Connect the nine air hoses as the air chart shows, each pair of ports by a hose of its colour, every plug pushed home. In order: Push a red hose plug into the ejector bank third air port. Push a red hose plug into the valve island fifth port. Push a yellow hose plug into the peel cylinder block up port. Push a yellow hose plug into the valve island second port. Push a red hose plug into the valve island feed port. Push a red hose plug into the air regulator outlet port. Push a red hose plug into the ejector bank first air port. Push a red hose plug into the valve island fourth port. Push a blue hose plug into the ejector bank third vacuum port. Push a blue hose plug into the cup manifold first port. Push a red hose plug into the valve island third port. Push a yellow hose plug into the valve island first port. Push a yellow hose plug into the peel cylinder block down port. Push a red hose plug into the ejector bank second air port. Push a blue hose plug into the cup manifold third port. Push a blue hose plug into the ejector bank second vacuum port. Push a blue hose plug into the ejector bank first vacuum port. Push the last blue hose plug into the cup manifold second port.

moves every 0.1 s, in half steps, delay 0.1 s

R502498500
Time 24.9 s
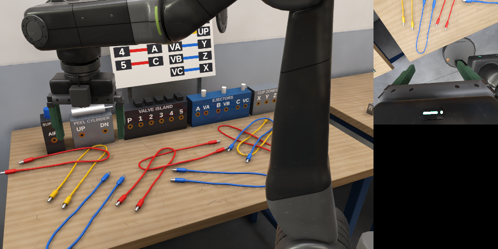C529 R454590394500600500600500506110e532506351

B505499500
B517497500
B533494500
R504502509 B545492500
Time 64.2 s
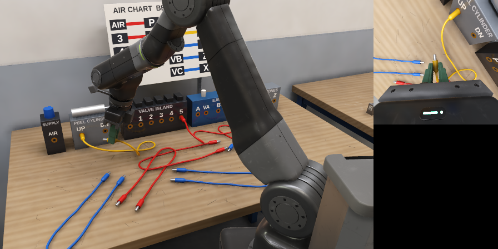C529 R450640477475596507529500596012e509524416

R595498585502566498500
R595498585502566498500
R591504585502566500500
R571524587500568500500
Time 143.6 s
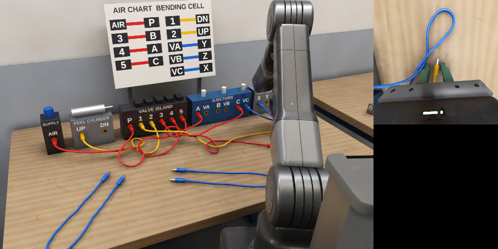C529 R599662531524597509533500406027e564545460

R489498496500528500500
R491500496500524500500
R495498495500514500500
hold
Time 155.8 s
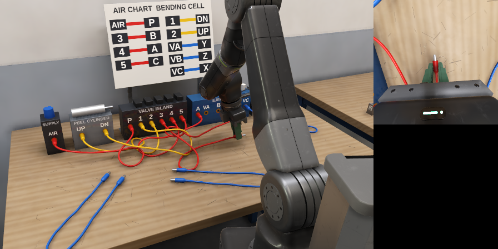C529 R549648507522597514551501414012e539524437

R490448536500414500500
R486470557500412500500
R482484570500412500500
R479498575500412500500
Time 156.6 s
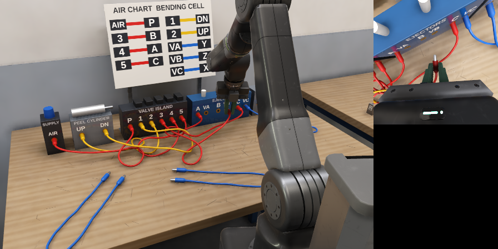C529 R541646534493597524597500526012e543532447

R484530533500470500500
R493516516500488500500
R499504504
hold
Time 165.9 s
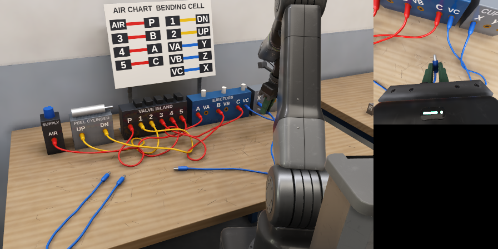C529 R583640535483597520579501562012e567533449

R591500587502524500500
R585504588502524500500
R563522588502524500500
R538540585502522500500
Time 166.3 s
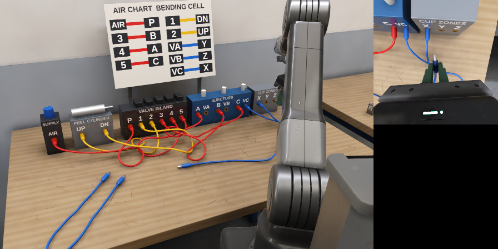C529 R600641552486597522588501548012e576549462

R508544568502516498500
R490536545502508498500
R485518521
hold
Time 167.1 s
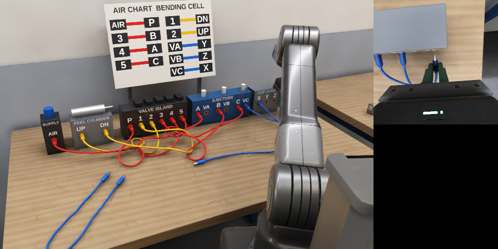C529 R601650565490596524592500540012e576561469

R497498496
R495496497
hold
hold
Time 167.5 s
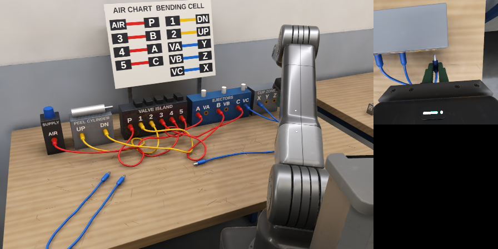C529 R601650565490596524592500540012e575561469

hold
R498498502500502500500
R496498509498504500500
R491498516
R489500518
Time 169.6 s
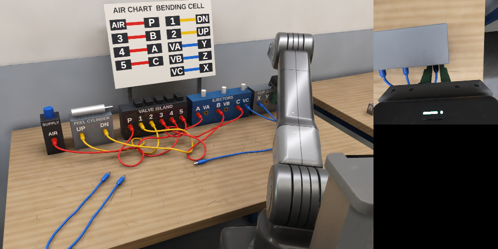C529 R598650570490597524593501538028e574567472

R500498498
R500494498
R501474494500498500500
R503450483500494500500
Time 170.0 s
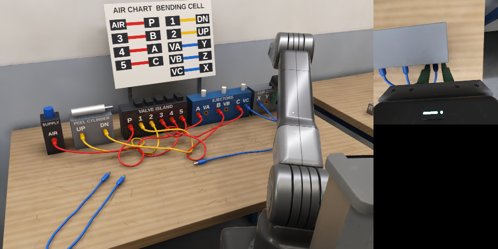C529 R599647570489597523592501539028e574566472

R501426461500484500500
R491418441500470500500
R459440422500462500500
R429474411500460500500
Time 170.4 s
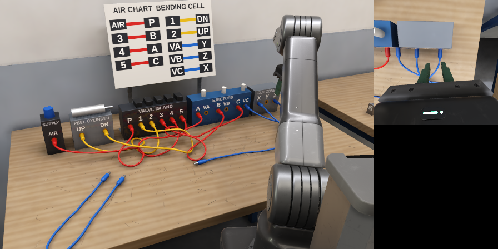C529 R593633556484597521581500559028e573549462

R412494408500458500500
R410498407500460498500
R410500407498460500500
R410500408498460500500
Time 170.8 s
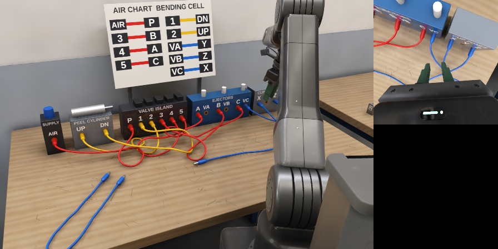C529 R576633538480597516562500579028e565533449

R412500408498460500500
R410500408500460500500
R412500408500462500500
R412500408498462500500
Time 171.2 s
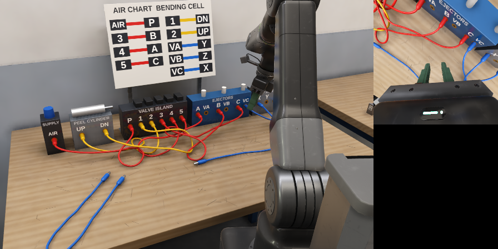C529 R554634516476597509533500595028e557523438

R412500408498460500500
R412500408498460500500
R414498408500460502500
R415500410500460502500
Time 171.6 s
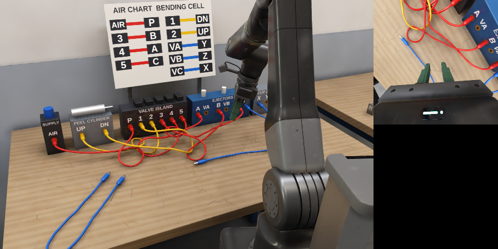C529 R537634499474597502506500600028e549517427

R415502410498460500500
R417510411498460500500
R429536423500456500500
R449564440500454500500
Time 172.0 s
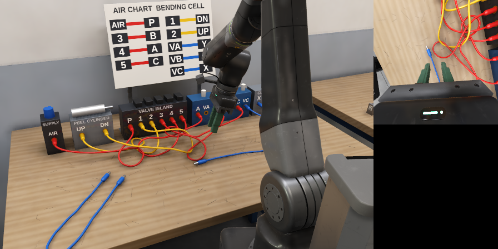C529 R520638480476597494474500597028e542514419

R472570467498466502500
R492556487498478502500
R501530496
R502508498
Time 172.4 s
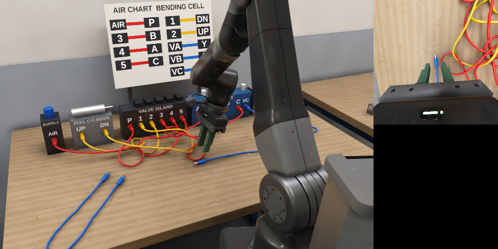C529 R516650476477597488457501590028e537519427

R502498498500500500500
hold
R502502500
R506522497502498500500
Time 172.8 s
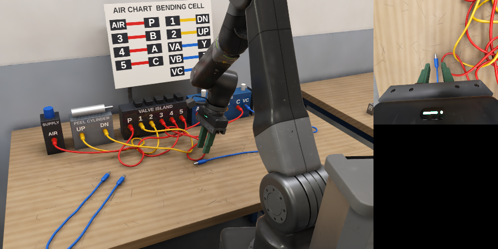C529 R516650476477597488457501590028e536519427

R509546494502496500500
R507556495
R504550497500500500472
R502528498
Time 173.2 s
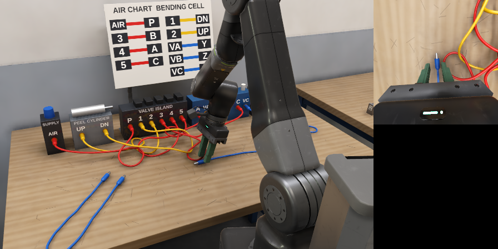C529 R517662475477597488455500589028e534524434

R502508498
hold
R502502498500500500500
hold
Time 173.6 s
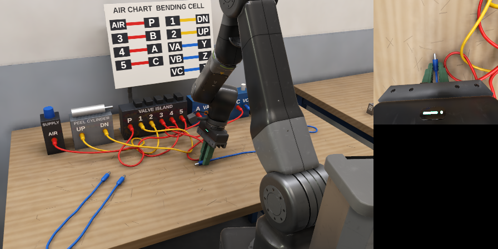C529 R517662475477597489455500589012e534525435

hold
R502498498
R502492498
R500472498500504500500
R500448500500510500500
R505418507500532500500
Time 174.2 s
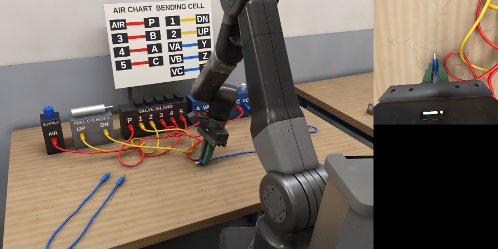C529 R517658475477597489457500590012e535521431

R512402524500554500500
R533424557500566500500
R553460590500572500500
R564486608500572500500
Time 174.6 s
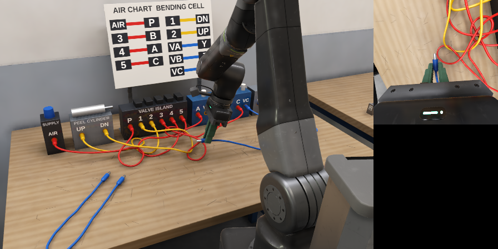C529 R522641484474597499498500600012e543516423

R565496612500568500500
R565498610502564500500
R567500610502564498500
R567500610502566500500
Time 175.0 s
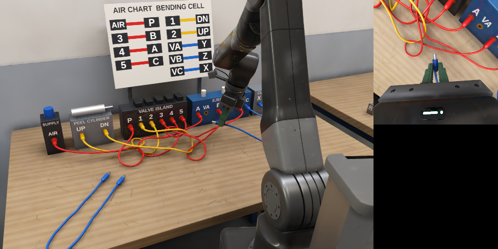C529 R538640512478597513553501585012e548522435

R562504609502566500500
R547522605502568498500
R526542597502566498500
R503546573502546500500
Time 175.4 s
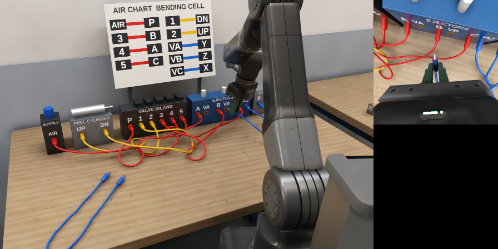C529 R548643533486597521584500554012e549532448

R488538547502522500500
R489520520502508500500
R495506505
hold
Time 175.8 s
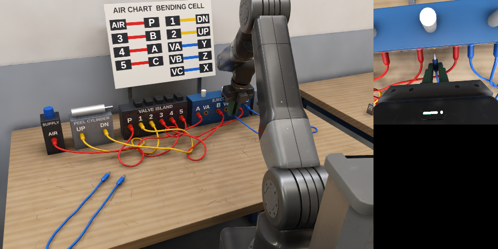C529 R547650542490597524592500539012e547538453

hold
hold
hold
R502498498
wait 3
R497498505
R494498511498502498500
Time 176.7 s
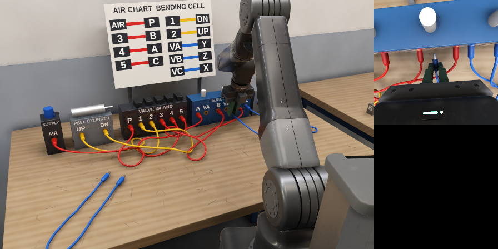C529 R547650542490597524592500539012e547538454

R491500516
R491498520
R491498520
R490500522
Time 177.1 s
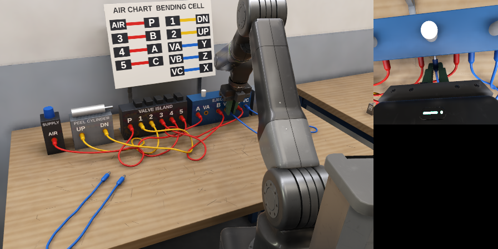C529 R546650545491597522592500539012e546541456

R491500518
R493502518502500502500
hold
hold
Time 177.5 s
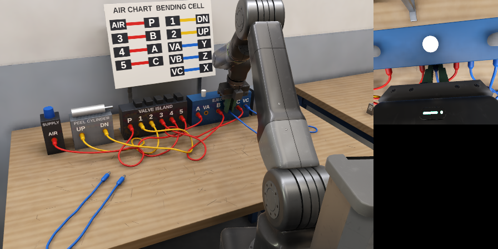C529 R545650548491597521592500539012e546543458

R499500504
R502500498
hold
R501500496
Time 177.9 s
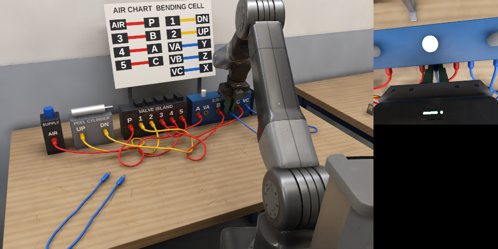C529 R545650548490597522592500539012e546542457

hold
hold
R502500498500500500515
hold
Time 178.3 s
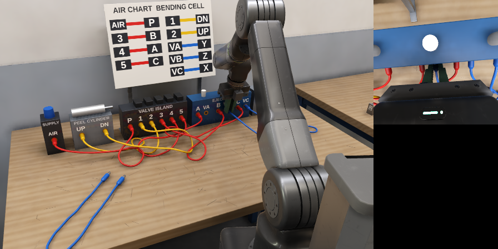C529 R545650548490597523592500539012e546542457

hold
hold
R501484496
R502462489
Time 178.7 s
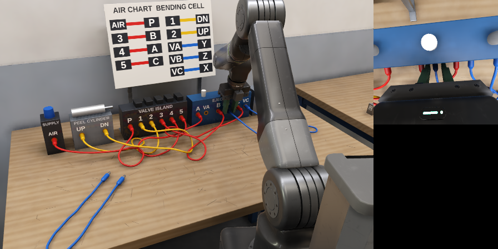C529 R545649547490597523592500539027e546541456

R503438473500504500500
R502420453500510500500
R480428435500514500500
R447458418500516500500
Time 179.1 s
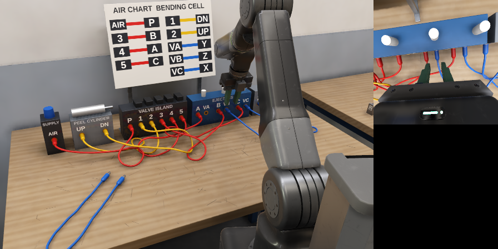C529 R542634536492597524595500531027e546529445

R421486413500516500500
R413498414500516500500
R413500414500516500500
R413500414500516500500
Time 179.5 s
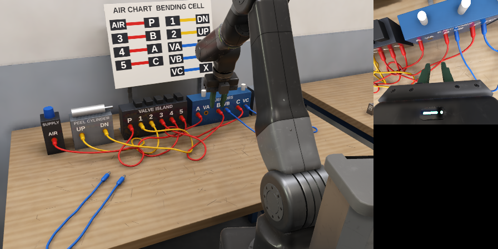C529 R525633519495597525598500520027e538521431

R413500414500514500500
R413500414500514500500
R413500414500516500500
R415500414498516502500
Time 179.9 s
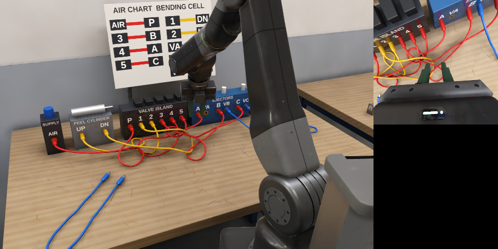C529 R506633501499597526600499509027e530517419

R415500414498516502500
R415500414500516500500
R413500414500516500500
R413500414500516502500
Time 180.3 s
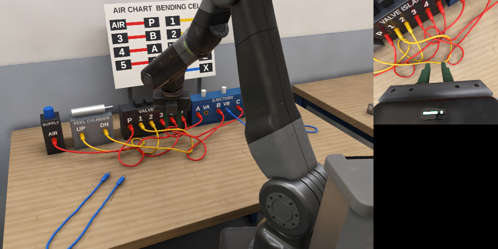C529 R487634482502597526600499496027e523515409

R415502414500516502500
R415500414498514502500
R413500414498514500500
R414502416500516500500
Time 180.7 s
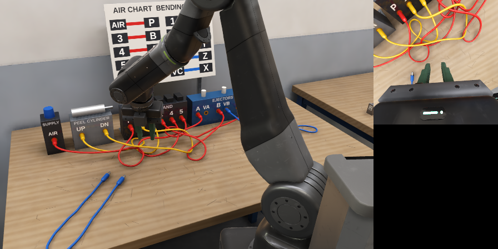C529 R465634461505597526599499483027e514516401

R423524424500518502500
R440556438498518502500
R462570458498516500500
R483564483500512500500
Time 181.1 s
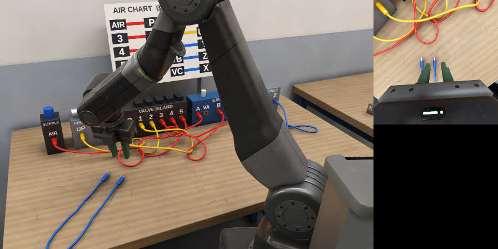C529 R453644449508596525596499472027e502522397

R497542496500506502500
R502518500
hold
hold
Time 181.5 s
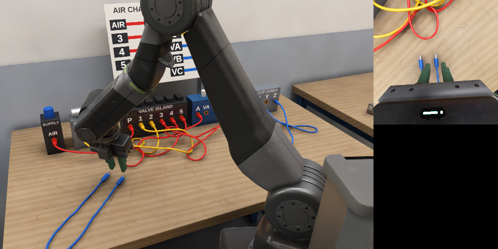C529 R453650449508597525595500469027e498525399

hold
hold
R504498501
hold
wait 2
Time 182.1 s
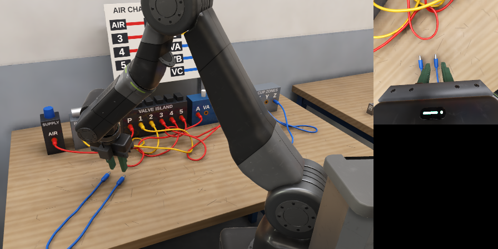C529 R453650449508597525595500469027e498525399

R502524500
R502548500
R502558500
R502552500498500500472
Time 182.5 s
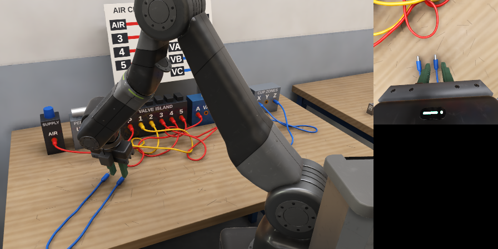C529 R453660449508597525595500470027e493529401

R502530500
R502508500
hold
hold
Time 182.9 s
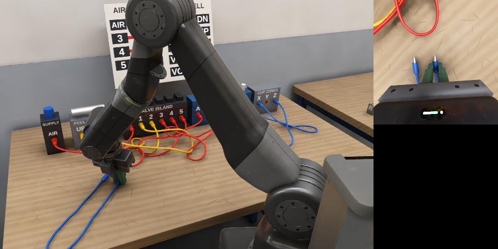C529 R453662449508597524595500469012e491531402

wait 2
R502496500
R502490500
R502472500
R502448500500498500500
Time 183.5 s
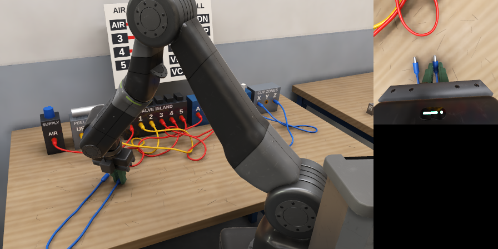C529 R453660449508597524595500469012e493530401

R509418506500490500500
R520400519500484500500
R549424546500480500500
R576462574502478500500
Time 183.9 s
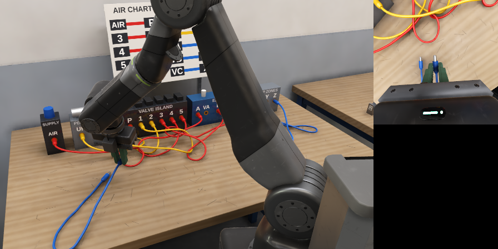C529 R458642454505597525598500480012e506520400

R589488588502480500500
R591496589500480498500
R593498587500480498500
R593500587502482500500
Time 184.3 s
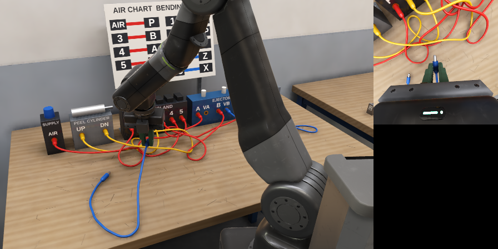C529 R480640476501597525600500498012e516517408

R593500587502482500500
R593498589502480500500
R593498589500480500500
R593498587500482500500
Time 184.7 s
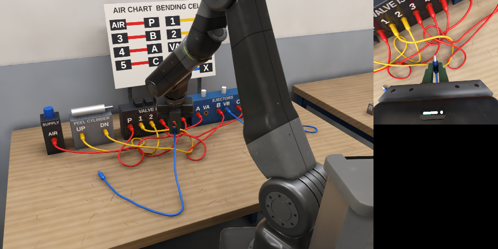C529 R498640493497597525599500511012e525518419

R591498585502482498500
R591498587502482498500
R591500587500480500500
R589504588500480500500
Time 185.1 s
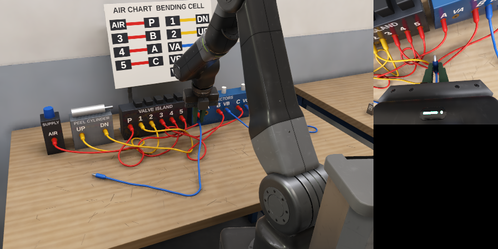C529 R520641515493597524596500527012e534522431

R567520588502480500500
R540538584502480500500
R512544567502486500500
R494536544502494500500
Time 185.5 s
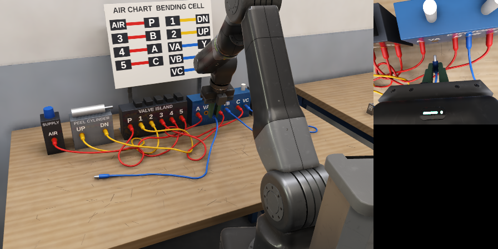C529 R528648531490597523593500538012e537532445

R489518520502498500500
hold
R502498498
hold
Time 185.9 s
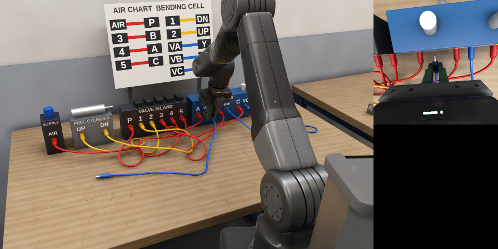C529 R526650534490597524592500539012e536534448

hold
hold
R500498498
R499498496
hold
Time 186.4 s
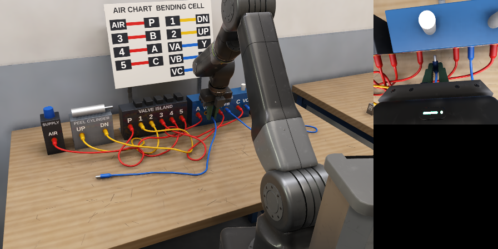C529 R526650534490597524592500538012e536534448

hold
hold
R499498504498498498500
R494498513
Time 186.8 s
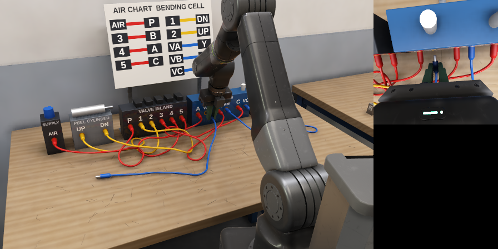C529 R526650533490597524592500539012e536535448

R493498518498500500500
R493496518
R493498519
R491498520
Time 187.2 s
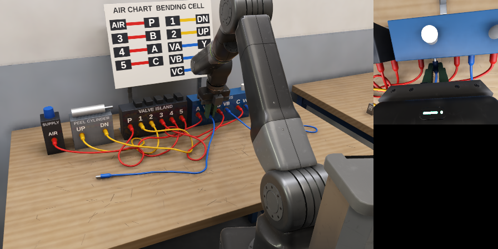C529 R525650537491597522592500539012e535538451

R491498518
R493498516
R494498513
R497498507
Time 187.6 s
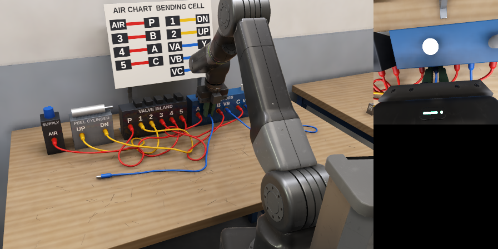C529 R524650540491597521592500539012e535539452

R500498500
R503498495
R503498493
hold
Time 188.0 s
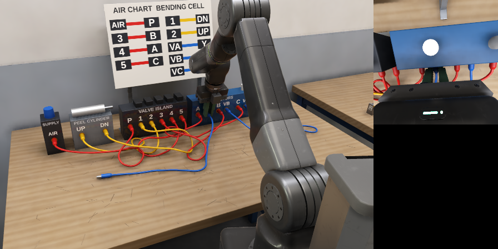C529 R524650540490597522592500539012e535538452

hold
R501496494500500500516
hold
hold
hold
